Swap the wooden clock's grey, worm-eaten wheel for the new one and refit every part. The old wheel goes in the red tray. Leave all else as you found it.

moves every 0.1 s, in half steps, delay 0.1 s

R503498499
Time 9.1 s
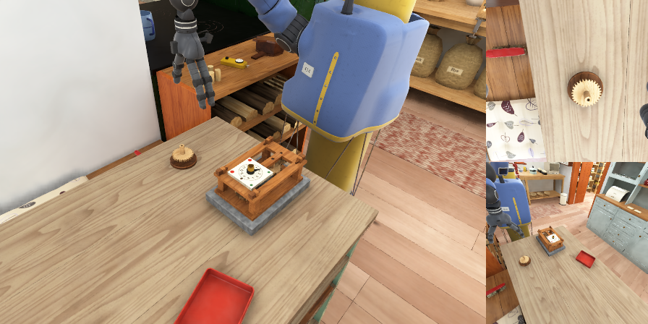C541 R465617469500600500561500421153t500408677i515590678m485590678e465514579

R503494499
R503482499e497488498
R504466501e497470498
R504452501e497458498
R504444501e500456500
R503446499e500458500
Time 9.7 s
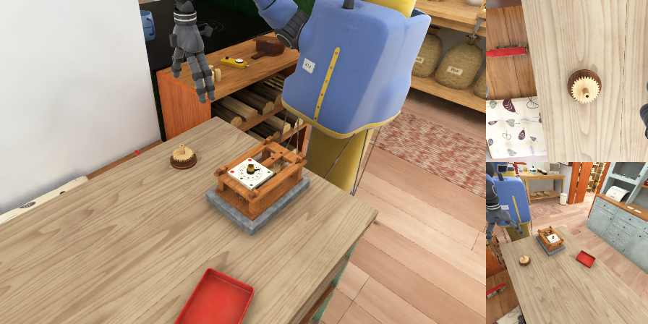C541 R465610470500600500561500421153t500408677i515590678m485590678e465506580

R503452499e498460499
R503458499e497462498
R503456499e497462498
R503458499e497462498
R503456499e497462498
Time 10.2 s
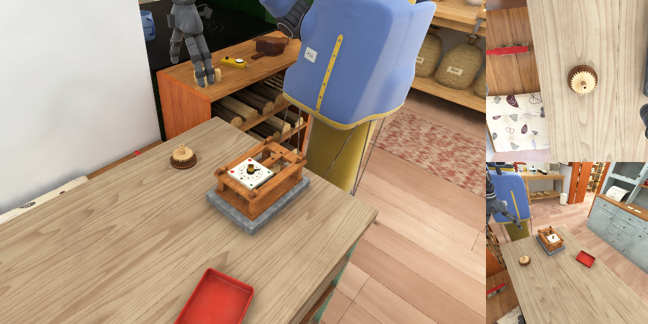C541 R465598470501600500561500421153t500408677i515590678m485590678e465494580

R503458499e497462498
R503458499e496462499
R504468501e492466497
R504482501e492482497
hold
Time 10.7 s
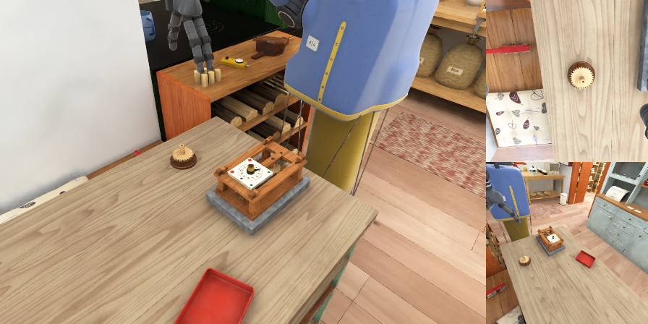C541 R465588470500600500561500421153t500408677i515590678m485590678e465485579

hold
hold
hold
hold
B503499507
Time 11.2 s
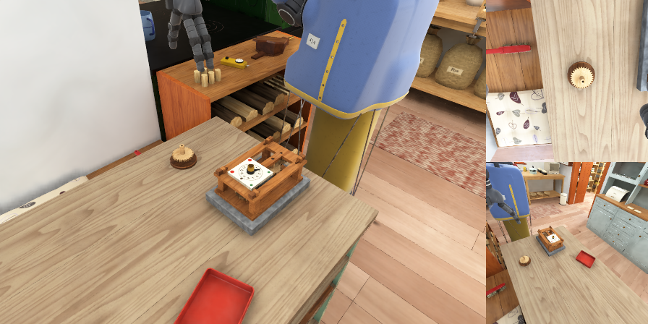C541 R465589470501600500561500421153t500408677i515590678m485590678e465485579

B510496520
B518493536
B525491550
B531490561
B534489568
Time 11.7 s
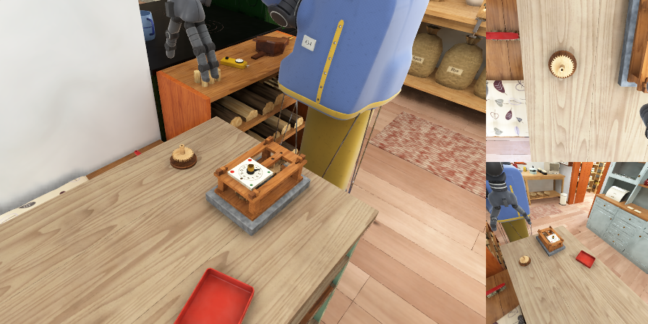C541 R469589446501600500571500430153t500408677i515590678m485590678e453486554

B535489571
B534489568
B531490561
B525492550
B518494535
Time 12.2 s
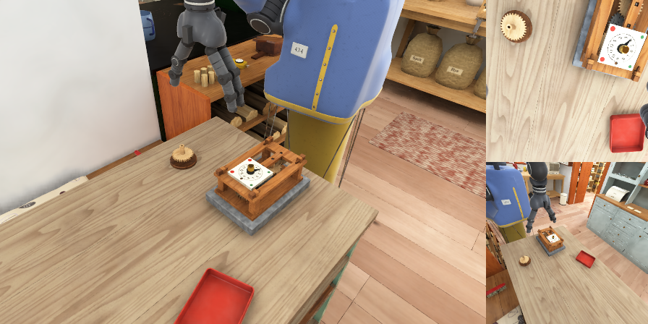C541 R484589409500600501586500448153t500408677i515590678m485590678e444485512

B509496518
hold
hold
hold
hold
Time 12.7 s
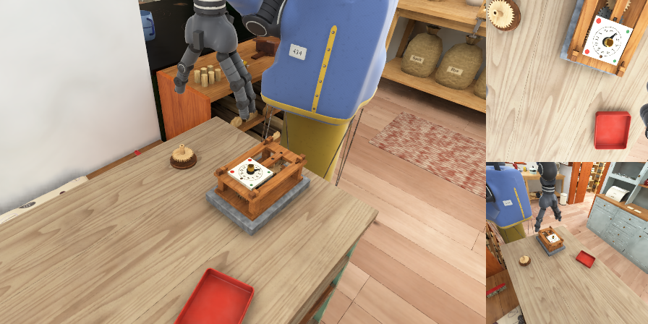C541 R487588406500600500587500451153t500408677i515590678m485590678e443485506

hold
hold
hold
hold
hold
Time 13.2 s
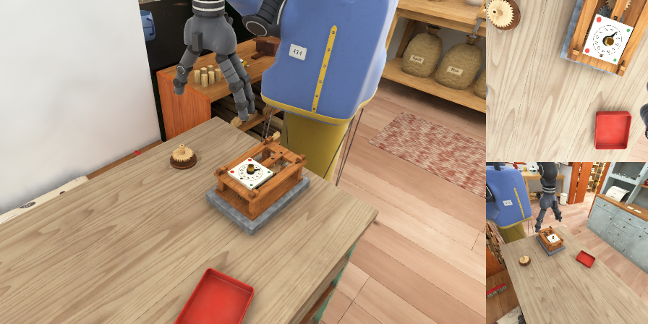C541 R486588405500600501587500451153t500408677i515590678m485590678e443485506

hold
hold
hold
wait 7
R519522500500514500500t500506500i500494500m500494500
R536548500500530500500t500512500i500488500m500488500
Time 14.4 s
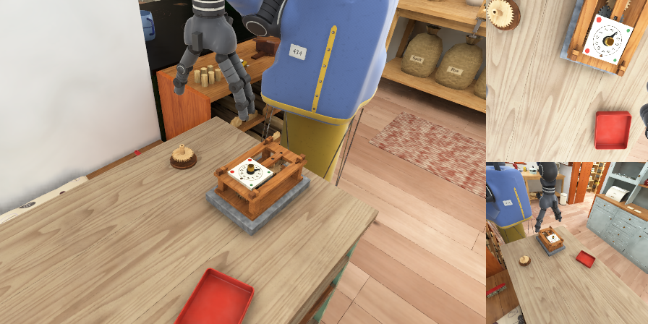C541 R489592405500600501584500445153t500411677i515587679m485587679e443486505

R550574500500544500500i500489500m500489500e482544455
R560586499500554500500t500510499i500490499m500490499e483550446
R567592501498558499500t500507500i500489500m500489500e485556440
R567592501498556499500t500507500i500489500m500489500e487560439
R564592501498556499500t500506500i500488500m500488500e491562437
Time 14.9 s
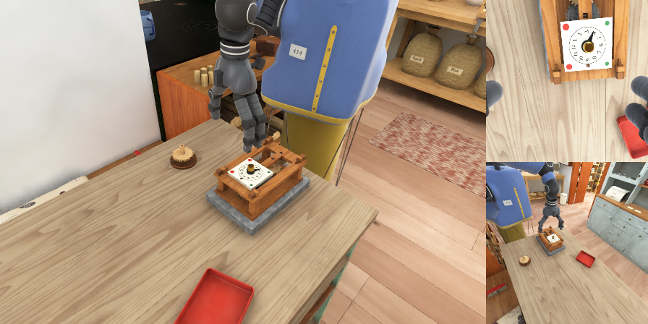C541 R504615405500600501548501412120t500426677i515569678m485569678e440498491

R561588502498554499500t500507500i500489500m500489500e496562437
R554574502498546499500t500507500i500489500m500489500e499554447
R540554500498534499500t500508500i500488500m500488500e499542461
R523528501498518499500t500508500i500488500m500488500
Rt500509499i500488498m500488498
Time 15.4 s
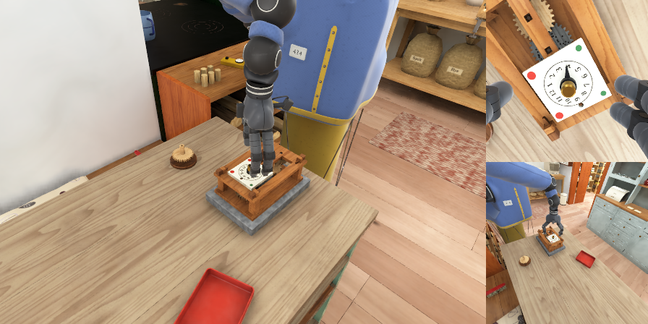C541 R514631405500600500518500402095t500436677i515553678m485553678e441509478

Rt500509500i500488492m500488492
R502496501500500500500t500509500i500488487m500488487
Rt500509500i500488484m500488484
Rt500510497i500489489m500489489
Rt500512490i500490494m500490494
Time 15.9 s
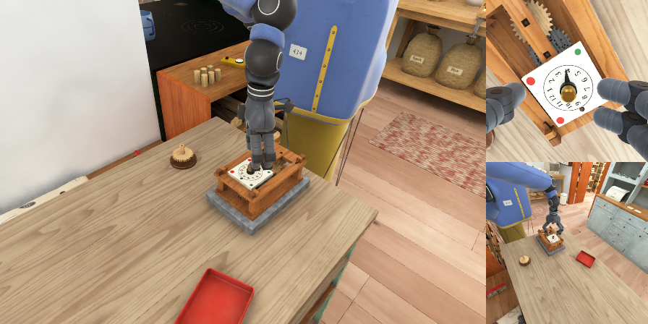C541 R514630405500600500518500402059t500452675i515532661m485532661e441510478

R502498501t500512486i500491498m500491498
Rt500512485i500494499m500494499
Rt500510490i500496500m500496500
Rt500508495
Rt500507499
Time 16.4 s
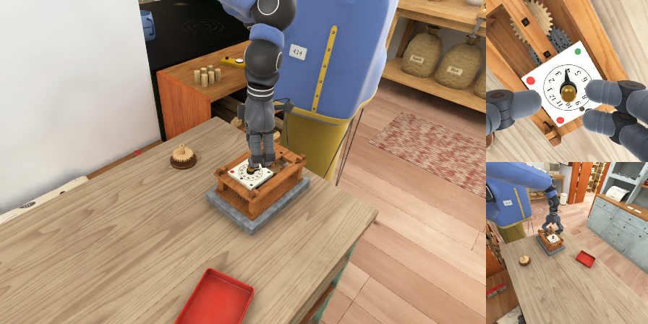C541 R514631405500600500518500402034t500469658i515525660m485525660e440510479

R504496501t500506500
Rt500499501i500499500m500499500
R504496501t500499499i500498499m500498499
Rt500502500i500499500m500499500
Rt500503499i500499499m500499499
Rt500505499i500498499m500498499
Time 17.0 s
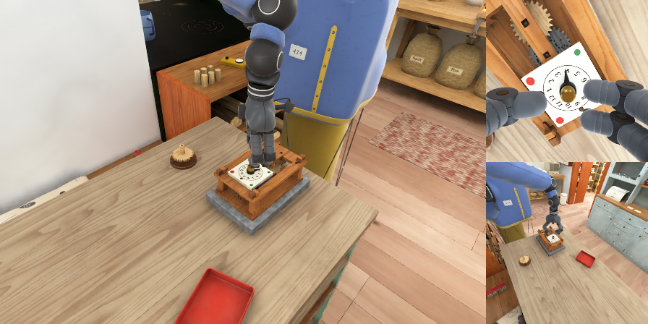C541 R514630405500600500518500402028t500473658i515523660m485523660e441509478

R502510501t500502500i500501500m500501500
R498532499502502501500
R498546496
R499544497500502500500
R502528501t500504501i500496501m500496501e497516491
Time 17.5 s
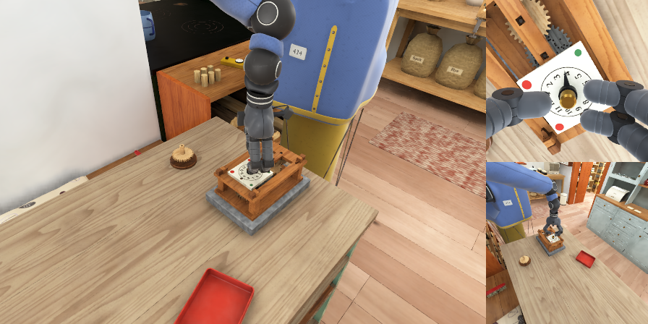C541 R513638404500600501517501401027t500475658i515524660m485524660e440515475

R503512502
R503502502t500504500i500495500m500495500
Rt500504500i500495500m500495500
Ri500495500m500495500
Rt500503500i500495500m500495500
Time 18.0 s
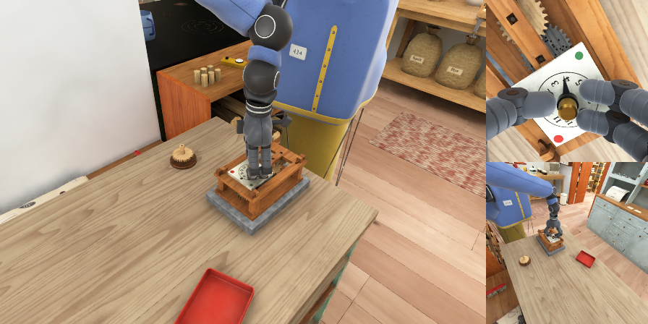C541 R513641404500600500517500401015t500480659i515518660m485518660e440515475

Rt500503500i500495500m500500499
Rt500504500i500495500
Rt500504500i500495500
Rt500499500i500495500
Ri500495500
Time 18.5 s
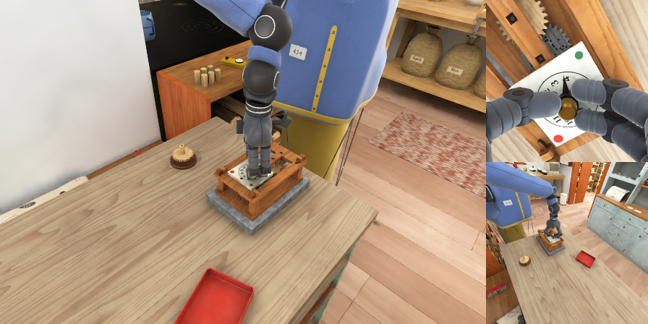C541 R513640405500600500517500401009t500484659i515510660m485519660e440515475

Rt500504497i500497498m500496499
R504498501t500510494i500495496m500492497
Rt500508496i500498497m500494498
hold
Rt500507496i500499499m500493497
Rt500509495i500498499m500492496
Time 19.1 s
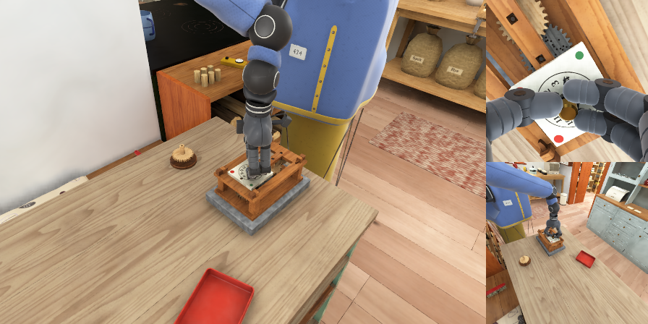C541 R513641405500600500517500401004t500485658i515505657m485518660e440515475

Rt500510495i500497499m500491496
Rt500511493i500496498m500490495
Rt500512492i500496498m500488494
R503496499t500513492
R503494499t500514492i500497499m500486494
R503490499
R503488499
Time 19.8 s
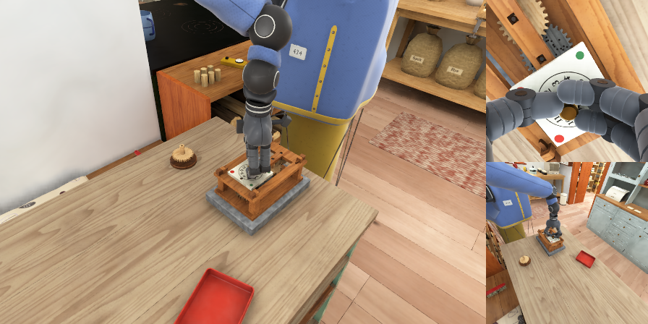C541 R513640405500600500517500401001t500486659i515500655m485518661e439515475

R504486498t500514491i500497499m500484492
R503488499
R503486499
R503480499
R504480501t500512493i500499500m500485492
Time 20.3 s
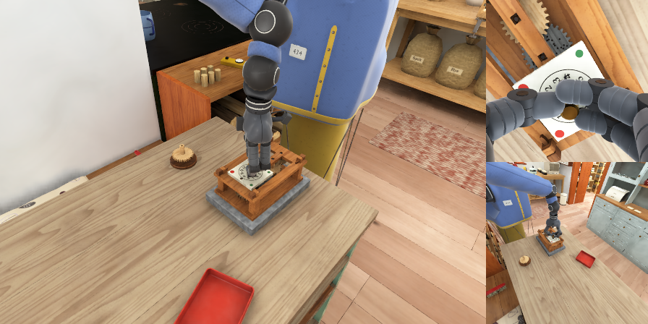C541 R513637404500600500517500401000t500486659i515500655m485518661e440513476

Rt500509495i500501501m500487494
Rt500506497i500503502m500489495
R502498501
hold
R494486501
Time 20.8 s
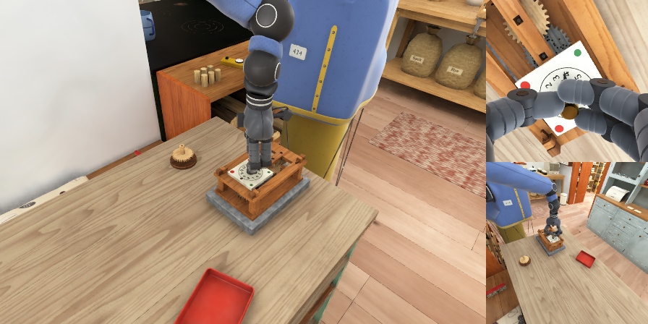C541 R513636405500600500517500401002t500486659i515502657m485518661e440513476

R482468502
R458466506e480486535
R428484508e464496544
R406506508e451512545
R397522507e448522542
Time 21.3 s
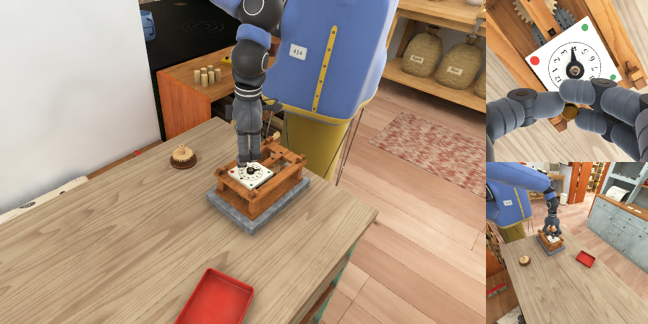C541 R498632406500600500517500401002t500486659i515502657m485518661e432511486

R399530508e450526539
R401534509e451530537
R401534509t500508496i500499500m500488494e454530537
R401534509t500507496m500489494e457530536
R401534509t500508495i500499499m500487493e460530536
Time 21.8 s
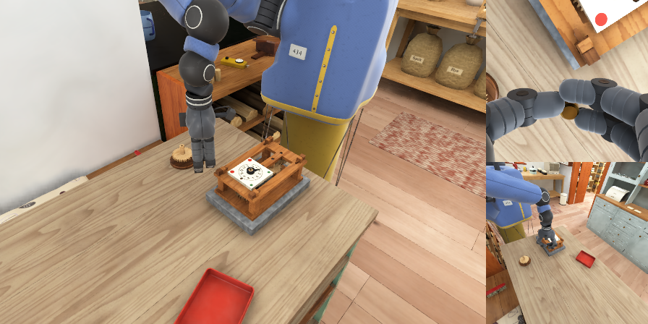C541 R471641408501600501517501401002t500486659i515502657m485518661e420518497

R404536508t500510495i500498499m500486493e462532532
R404538508t500511494i500497498m500485492e464534529
R405544507t500512493i500496498m500484492e466536526
R414554508t500513492i500496498m500483491e471540519
R423568507e468552512
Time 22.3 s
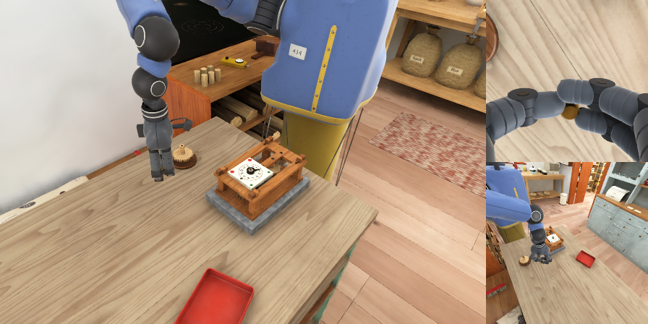C541 R445654410501600501517501401000t500487659i515500656m485519661e411527505

R443570506t500514492i500496498m500482490e462574506
R469564504e468572501
R489554502
R500538500
R503522499t500512492i500498498
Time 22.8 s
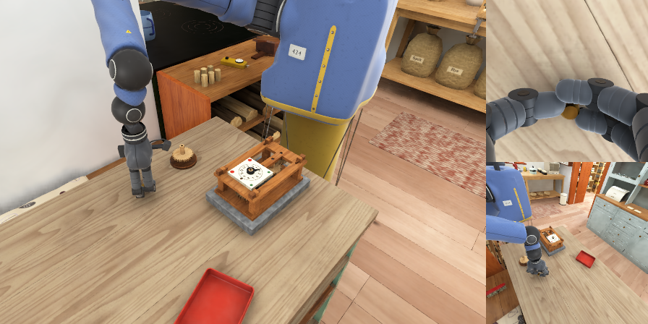C541 R437669411500600501517501401000t500487660i515500657m485519662e405540505

R503510499t500508495i500501500m500485492
R502500501499500502500t500506497i500502501m500487494
Ri500502501
hold
hold
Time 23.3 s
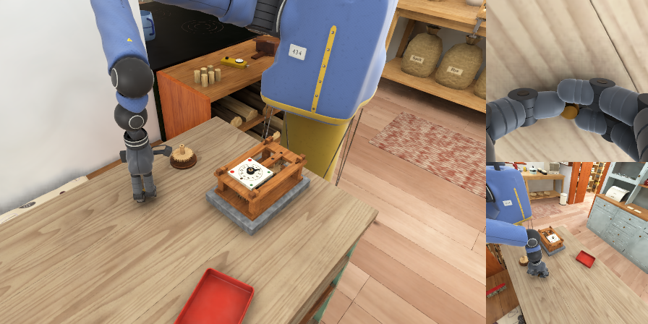C541 R437671411499600501517501401001t500486660i515502657m485518662e404541505

R503498499t500505497m500491495
Rt500502499m500497498
Rt500499500m500501500
Rt500498500i500502500m500502500
Rt500496500i500504500m500503500
R503494502t500495500i500505500m500504500
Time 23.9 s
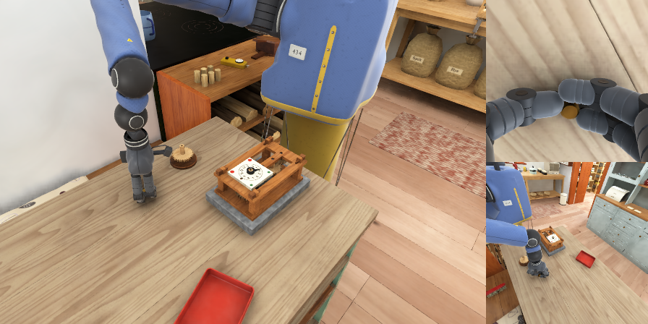C541 R437672411499600501517501401006t500484660i515503657m485521662e404541504

R509472501t500489500i500516501m500511499
R517446499i500517502m500507499
R540426498t500494499i500516502m500503499e514462500
R562420497i500509502m500496499e523456491
R578424494e527460482
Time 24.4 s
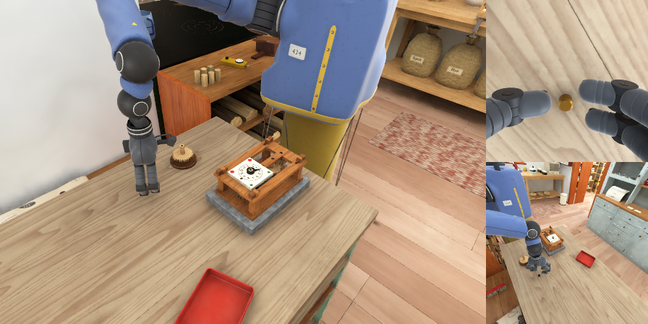C541 R446656410499600500517500401028t500474659i515523660m485526661e407533505

R591436493t500500499e529466474
R595448493i500501500e532470466
R598452493e533474464
R598454493e534476463
R603454493e538476460
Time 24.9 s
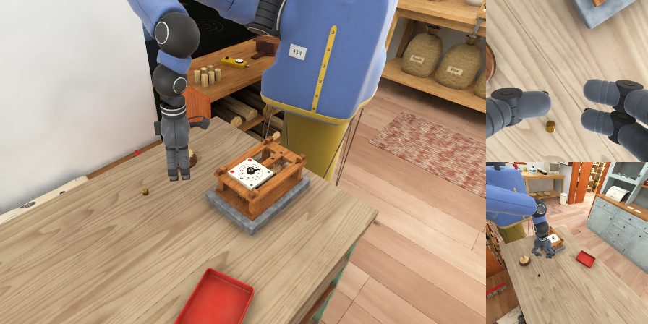C541 R471643408499600500517500401028t500474658i515524660m485524660e416524497

R603454493e541474460
R601456492e541476460
R601456492e542476461
R601458492e545478460
R600464494501500498500e546482459
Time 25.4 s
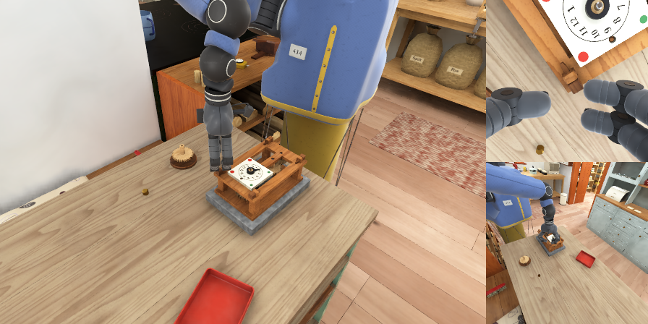C541 R494633406499600500517500401028t500474658i515524660m485524660e429516486

R595472493e545488458
R578492494e534498463
R553510496
R527510499
R509502501
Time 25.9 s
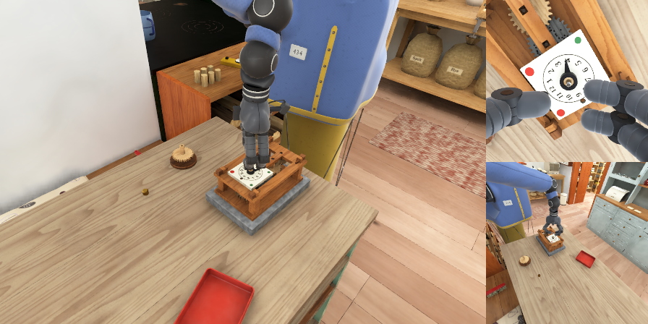C541 R511631404499600501517501401028t500474658i515524660m485524660e438514477

hold
hold
R503520499
R503542499500502500500
R502546501
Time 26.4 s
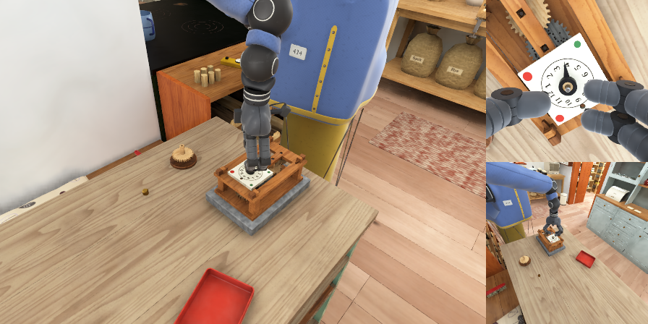C541 R511637404500600501516501401028t500474658i515524660m485524660e437518476

R502532501t500504500i500496500m500495500
R503518502t500505500i500495500
R503506502m500495500
Rt500503500i500495500m500495500
Rt500503500i500495500m500495500
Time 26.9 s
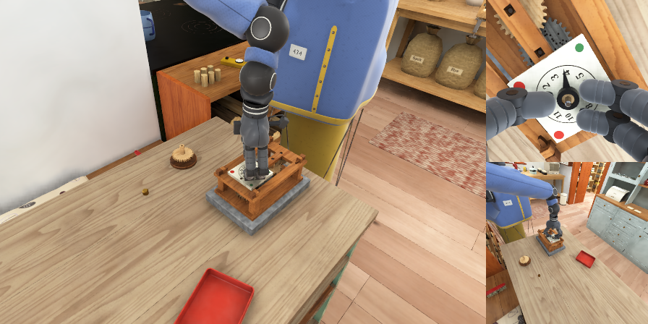C541 R511641404500600500516501401017t500479659i515518660m485518660e436521474

Rt500503500i500495500m500495500
Rt500504500i500495500m500495500
Rt500504500i500495500m500495500
Rt500504500i500495500m500495500
Rt500499500i500501500m500494500
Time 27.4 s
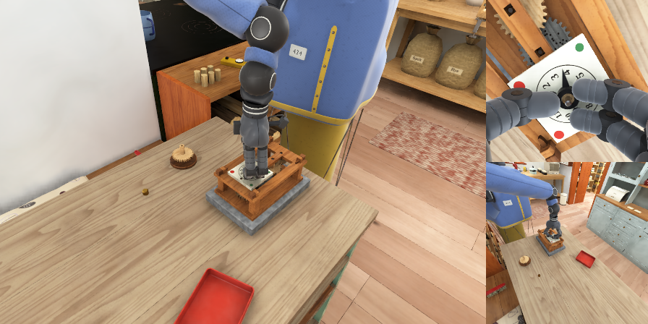C541 R511641404500600500516500401009t500482659i515513661m485513661e436521474

Ri500500499m500493499
Rt500503498i500498499m500498498
Rt500505498i500496499m500499498
Ri500496499
R504494501t500504498e502496501
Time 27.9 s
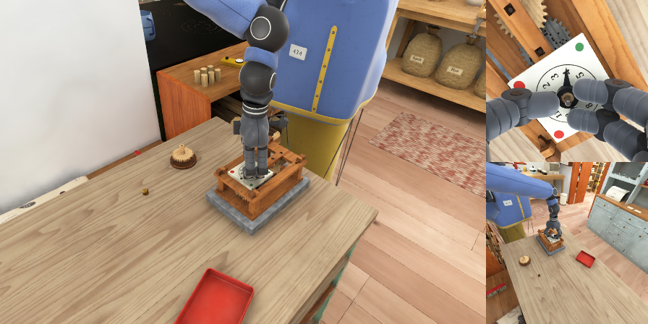C541 R511641404500600500516501401009t500482659i515515661m485512661e436521474

R503488499e502492504
R503478499e501490506
R502472501e499488509
R496460502
R485448505
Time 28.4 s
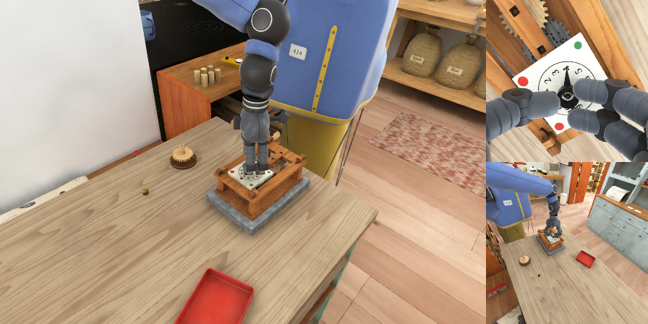C541 R511635404500600500516500401009t500482659i515515661m485512661e436517476

R459454511500498500500
R429476518i500495497e458494554
R406506522500496500500e448510557
R399526522502496501500e443522554
R399540522502496501500e444530549
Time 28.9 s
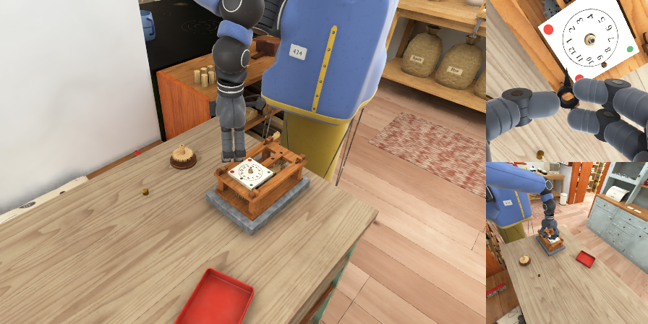C541 R491632409500600500519500402009t500482659i515514661m485511661e426516490

R400544521501496503500t500504498e445534548
R401546523499496502500e445536550
R403544524499496502500e450536551
R404548523499496502500e452538547
R407554521499496502500e456544541
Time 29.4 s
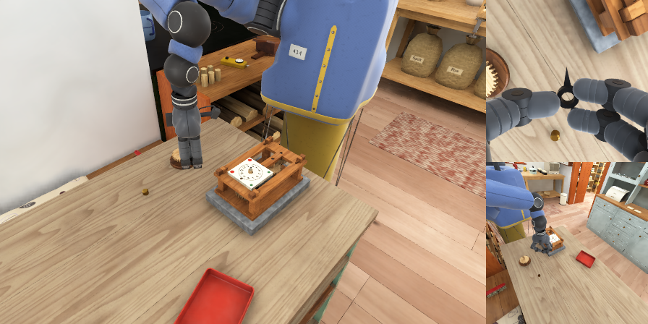C541 R464645415500600500522500403009t500482659i515514661m485511661e412525503

R416564519e461546534
R426578518501496503500e466552523
R448578514e475548510
R471568507e481544500
R491552503e487536494
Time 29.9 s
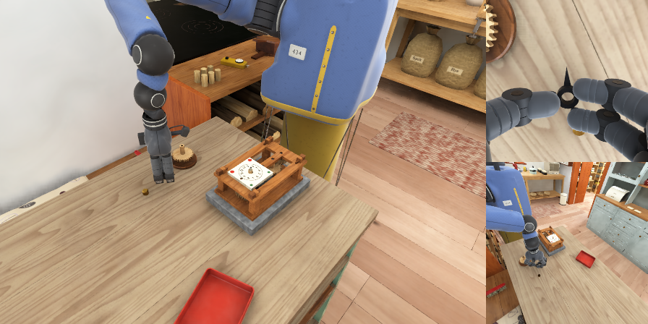C541 R447665419500600501525501403009t500482659i515514661m485511661e404537508

R499538502e493526493
R503522499e496516495
Re497508501
hold
hold
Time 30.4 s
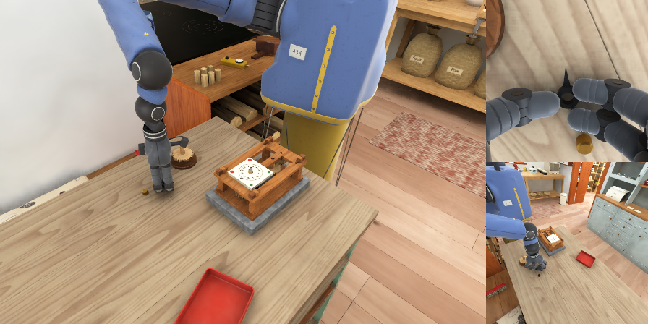C541 R447670419499600501525501403009t500482659i515514661m485512661e404540507

R502500501t500503498i500496498m500499499
Rt500501500i500499500m500499500
Rt500499500i500501500m500501500
Rt500497500i500503500m500503500
Rt500496500i500504500m500505500
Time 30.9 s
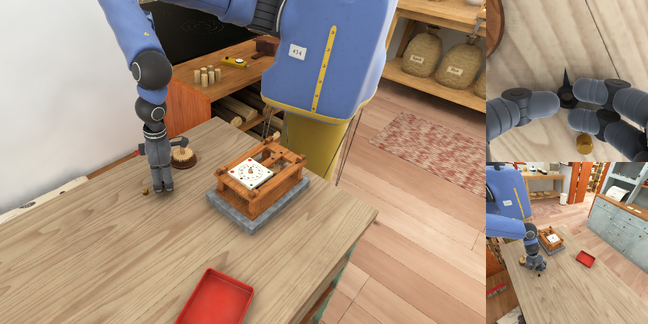C541 R447671419499600501525501403011t500481659i515515661m485512661e404540507

R504494501t500497500m500506500
R514472497t500496500i500506500m500508500
R527448492498498499500t500498499
R549430484500494500500e522462485
R568424477500492500500e534452470
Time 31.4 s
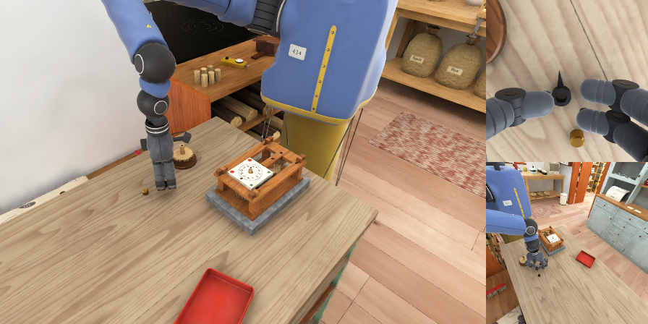C541 R452662417500600500527500404023t500476659i515522661m485521661e406535506

R581424472502492501500
R582426470500492500500i500500499
R584430471501492498500
R581430472501492498500e547460461
R585432469500492500500e552458458
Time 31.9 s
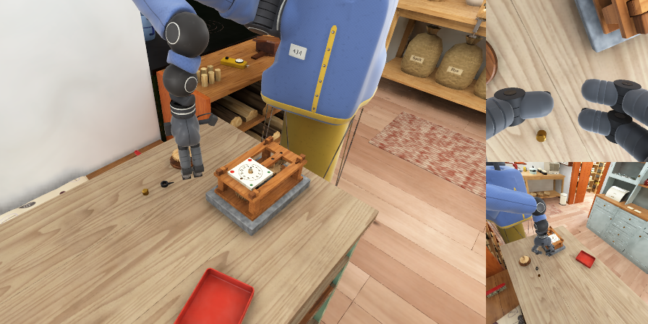C541 R473643409500600500534500406023t500476659i515522660m485522661e417523496

R584438471500492500500e549464458
R571456475500494500500e539478463
R555474481501494498500e530488469
R530488491
hold
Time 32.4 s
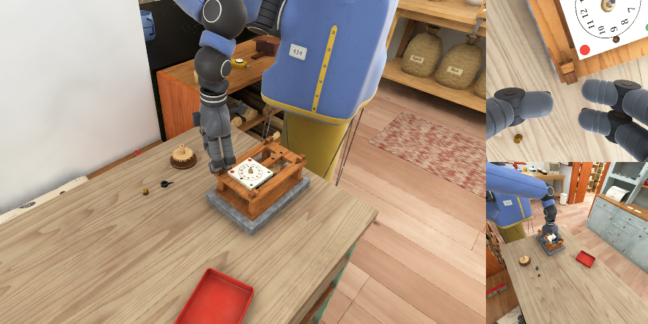C541 R488634403499600501539501408023t500476659i515522660m485522661e428516487

hold
R502520501
R504544501
R503550499
R503538499t500504500i500496500m500495499
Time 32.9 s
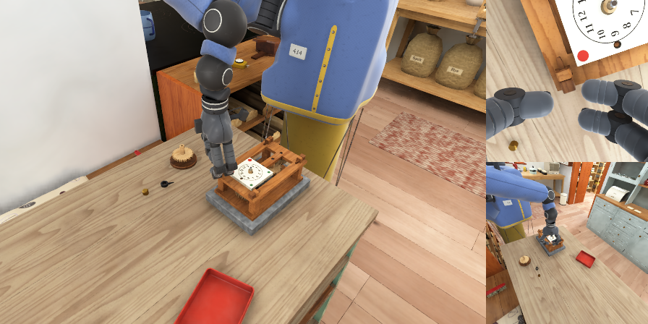C541 R488642403500600501539501408023t500476659i515522660m485522661e426521485

R502520501t500505500i500495500m500494499
R503508502t500505500
Rt500504500i500495500m500495500
Rt500503500i500495500m500495500
Rt500503500i500495500
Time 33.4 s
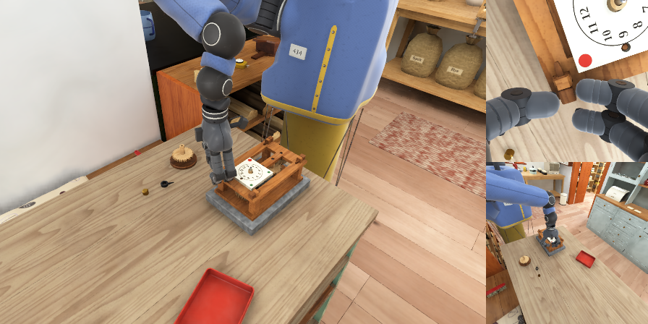C541 R488644403500600501539501408010t500482659i515515660m485514660e426523484

Rt500503500i500495500m500495500
Rt500499500i500501500m500495500
Ri500501500m500495500
Rt500501499i500498499m500500499
Rt500504498i500496498m500500499
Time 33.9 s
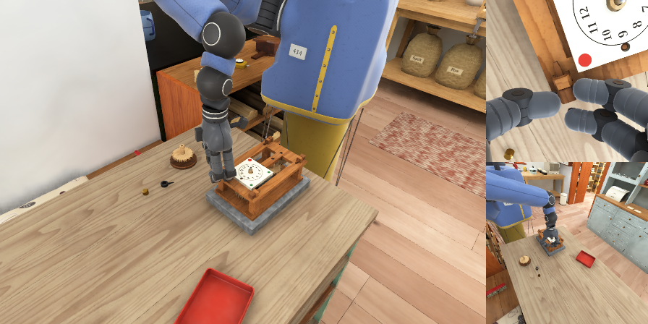C541 R488644403500600501539501408006t500483659i515514660m485509659e426523484

R501498498t500507497i500494498m500499498
R492498490i500494498m500497499
R482496481t500506497m500497499e504500498
R476498475i500493497
R478496476t500506497i500492497
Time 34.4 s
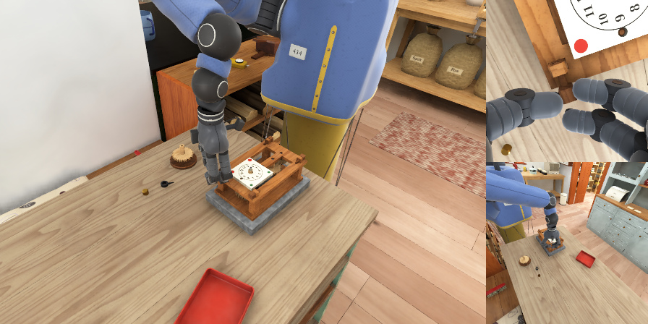C541 R484644399500600501539501408003t500485658i515514661m485506658e426523484

R486486481499500502500
R488478485
R475482479
R457496467
R435516450e499518487
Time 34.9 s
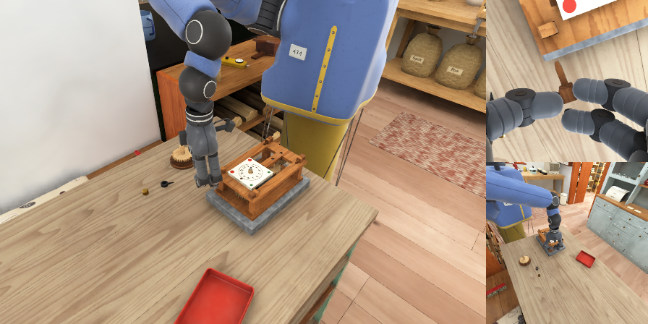C541 R477641393500600500539501408003t500485659i515514661m485506658e426523483

R421528438e502524479
R416534435499502502500e500532474
R415538437e503536471
R415538437e506540466
R416538435e510542463
